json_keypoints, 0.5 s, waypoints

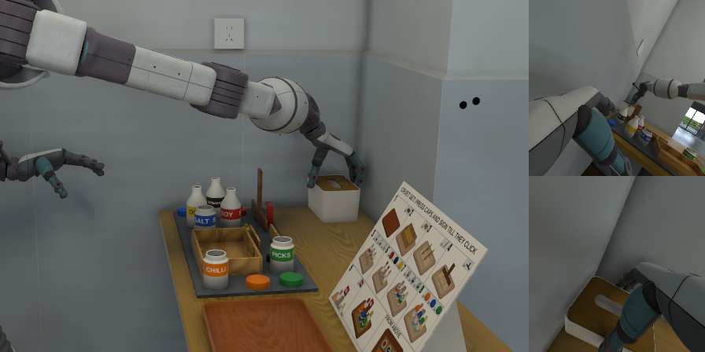R 1013 -221 96, 6 8 -99, 84 -54 0, 112, tips 21 -9 153, 34 124 155, 9 124 155. L 373 115 140, 35 -85 -38, -92 -25 -29, 119, tips 21 14 152, 30 -130 154, 6 -130 154. Base. Camera -662 -1641 672, 68 69 -25, 72 -70 2
{"right": {"points": [1005.6, -231.4, 215.9, 957.3, -185.4, 96.2, 1068.1, -257.4, 96.7], "thumb": [21.1, -8.6, 153.0], "index": [33.8, 123.9, 154.6], "middle": [8.6, 123.8, 154.6]}, "left": {"points": [330.6, 217.6, 185.6, 308.6, 97.6, 119.6, 437.1, 132.7, 159.5], "thumb": [21.4, 13.6, 151.9], "index": [29.9, -129.7, 153.6], "middle": [5.8, -130.2, 154.5]}, "base": [0.0, 0.0, 0.000]}

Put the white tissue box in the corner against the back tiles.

{"right": {"points": [988.5, -222.9, 224.6, 954.2, -183.4, 96.2, 1069.8, -257.6, 117.8], "thumb": [21.5, -13.8, 152.0], "index": [33.9, 128.6, 153.8], "middle": [8.6, 129.9, 154.7]}, "left": {"points": [329.2, 217.4, 185.6, 308.2, 97.9, 118.4, 436.0, 132.6, 160.5], "index": [29.9, -129.6, 153.6], "middle": [5.8, -130.1, 154.5]}, "base": [-0.1, -0.1, 0.000]}
